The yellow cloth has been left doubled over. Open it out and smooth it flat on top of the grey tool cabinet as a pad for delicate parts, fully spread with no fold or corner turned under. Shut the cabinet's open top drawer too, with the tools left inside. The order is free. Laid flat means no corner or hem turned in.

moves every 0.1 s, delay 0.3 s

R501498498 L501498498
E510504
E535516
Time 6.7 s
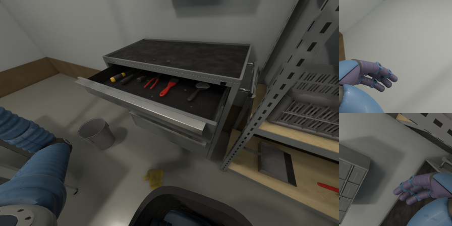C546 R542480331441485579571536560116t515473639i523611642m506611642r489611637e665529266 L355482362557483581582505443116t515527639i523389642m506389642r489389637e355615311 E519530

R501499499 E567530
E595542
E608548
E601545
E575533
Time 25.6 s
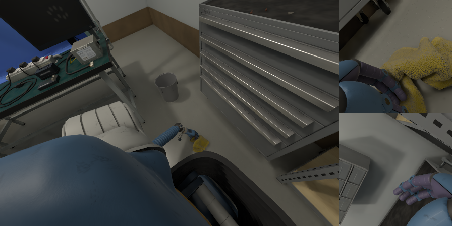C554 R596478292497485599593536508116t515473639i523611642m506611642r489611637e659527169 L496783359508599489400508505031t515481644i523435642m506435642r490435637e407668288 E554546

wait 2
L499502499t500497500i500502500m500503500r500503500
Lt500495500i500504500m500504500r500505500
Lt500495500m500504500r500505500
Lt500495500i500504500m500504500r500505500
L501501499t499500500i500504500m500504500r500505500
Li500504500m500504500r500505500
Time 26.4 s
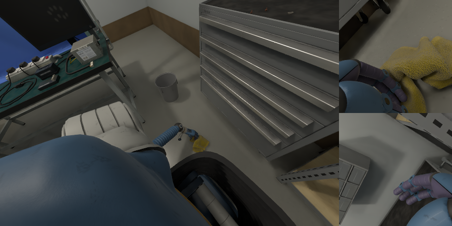C554 R596478292497485599593536508116t515473639i523611642m506611642r489611637e659527169 L495783360507599490400508505026t515480644i523439642m506439642r490440637e406668288 E554546

Li500504500m500504500r500505500
L500502499i500504500m500504500r500505500
Li500504500m500505500r500505500
Li500505500m500505500r500505500
Li500505500m500505500r500505500
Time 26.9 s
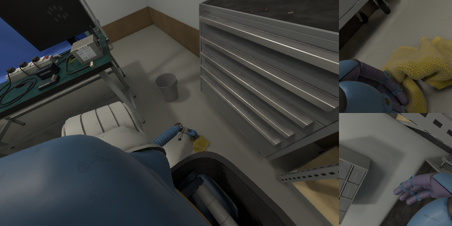C554 R596478292497485599593536508116t515473639i523611642m506611642r489611637e659527169 L496783359507599490400508505021t515481644i523445642m506445642r490448637e407668288 E554546

Li500505500m500505500r500505500
Li500505500m500505500r500505500
Li500505500m500505500r500504500
Li500505500m500505500
Li500506500m500505500
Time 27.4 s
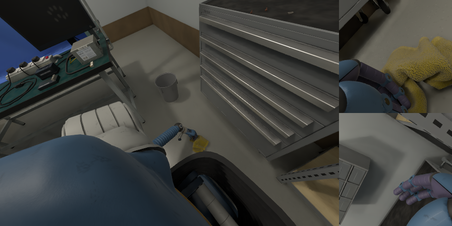C554 R596478292497485599593536508116t515473639i523611642m506611642r489611637e659527169 L496783359507599490400508505013t515481644i523452642m506452642r490456638e407668288 E554546

Lt500488500i498505497m500503498
Lt501475500i497510494m500505496
Lt502465498i496513492m500507495
L501501500
Lt502468497m499509496
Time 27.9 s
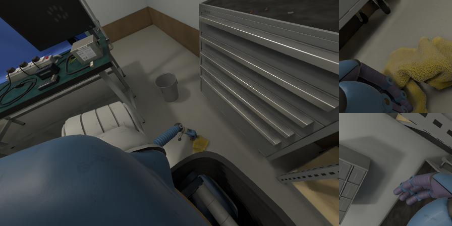C554 R596478292497485599593536508116t515473639i523611642m506611642r489611637e659527169 L495783359507599490400508505006t515478644i523458641m506456642r490458638e406668288 E554546

L501502499
Lt502468496m499509495
Lt502467497i494513493m500509495
Lm500510495
Li494514493
hold
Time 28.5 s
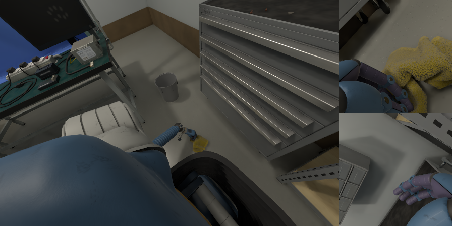C554 R596478292497485599593536508116t515473639i523611642m506611642r489611637e659527169 L495783360507599490400508505004t515477644i524458641m506456642r490458638e407668288 E554546

hold
Li498516492
hold
hold
Lt501467496i493512493
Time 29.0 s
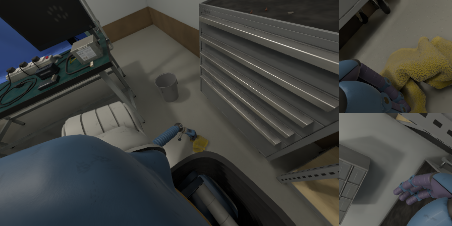C554 R596478292497485599593536508116t515473639i523611642m506611642r489611637e659527169 L495783359507599489400508505004t514476645i520457642m507457642r490458638e406668288 E554546

hold
L500494500500500500500
L500485500m498511494
L501475501t502467497i492513493
L501465502500501499500
L500459503
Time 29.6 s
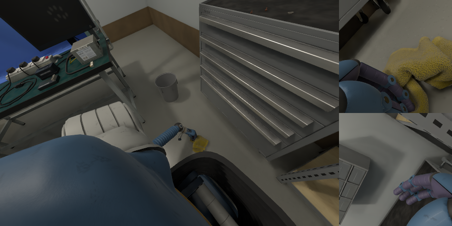C554 R596478292497485599593536508116t515473639i523611642m506611642r489611637e659527169 L495781360507599490400508505003t515476644i526459642m507456643r490458638e405668287 E554546

L500457503i493515492
L501458502e485492500
L501458503e487493500
L501458503
L501458503499499499500i495516491
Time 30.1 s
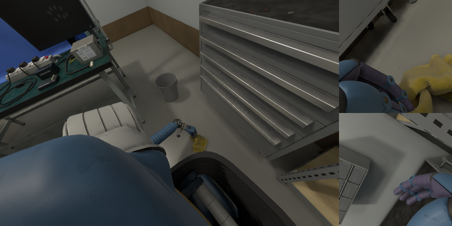C554 R596478292497485599593536508116t515473639i523611642m506611642r489611637e659527169 L496762361508599490401509506003t514475645i524458642m506456643r490458638e395663287 E554546

L502456504
L503452505499499498500e489493503
L504448507500498497500e491494502
L504447507500497497500e491494502
L505445508500497497500e492494504
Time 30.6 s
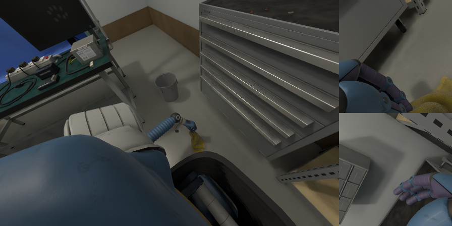C554 R596478292497485599593536508116t515473639i523611642m506611642r489611637e659527169 L497739363509599489401510505003t513474645i522457643m506456643r490458638e388658288 E554546

L505445507500497496500e493495505
L505445508500497496500e494495506
L505446507499497497500e496496508
L506446508499496497500e498497510
L507447508500496497500e500498511
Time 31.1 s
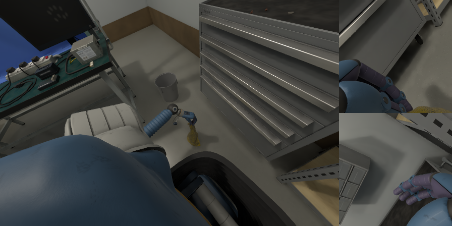C554 R596478292497485599593536508116t515473639i523611642m506611642r489611637e659527169 L500711367516598490401516500003t513474645i522457643m506456643r490458638e383655290 E554546

L509446509500497497500e502499514
L511446509500497497500
L512447510500497497500
L513447510499496497500
L513447510499496498500e512501526
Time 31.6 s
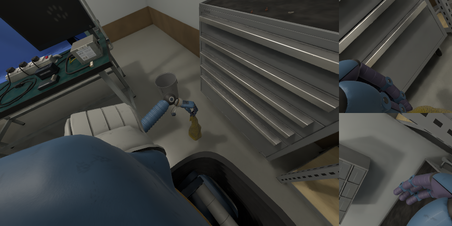C554 R596478292497485599593536508116t515473639i523611642m506611642r489611637e659527169 L504682372521597491402521494003t512474645i522457643m506455644r490458638e383654297 E554546

L514447510500497498500e514501527
L514447510500497497500e514499530
L514447510500496497500e514497533
L514448510500496498500e515496534
L514447510500497498500e517494536
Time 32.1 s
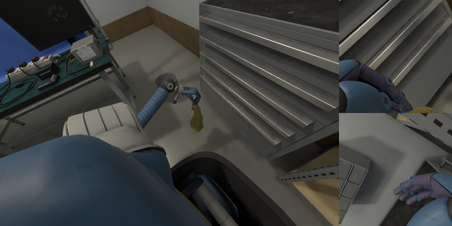C554 R596478292497485599593536508116t515473639i523611642m506611642r489611637e659527169 L512655377526596492404525487003t512474645i522457643m506455644r490458638e388653311 E554546

L513446510500497498500
L513447510500496497500
L514447510500496497500
L514447510500497498500e520486540
L514447509500497498500e521484540
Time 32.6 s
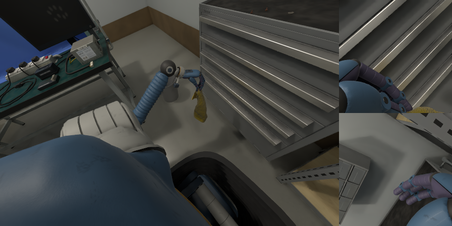C554 R596478292497485599593536508116t515473639i523611642m506611642r489611637e659527168 L519627383530595493406529481003t512474644i522457643m506455644r490458638e396649331 E554546

L513448509500496497500e520482539
L511456507500497498500e516482533
L508467505500498498500
L505479503
L502491501
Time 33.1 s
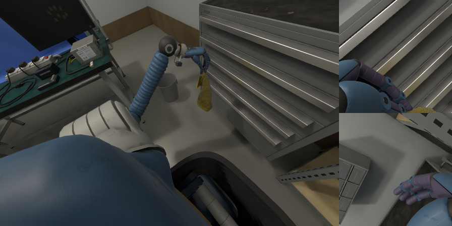C554 R596478292497485599593536508116t515473639i523611642m506611642r489611637e659526168 L527600389535594495409533474003t512474644i522457643m506455644r490458638e406639352 E554546

hold
hold
hold
hold
hold
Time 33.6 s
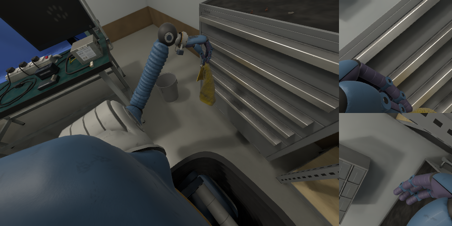C554 R596478292497485599593536508116t515473639i523611642m506611642r489611637e659527168 L529593390536593495410534473003t512474644i522457643m506455644r490458638e408637355 E554546

L500498498
hold
L499498498
hold
hold
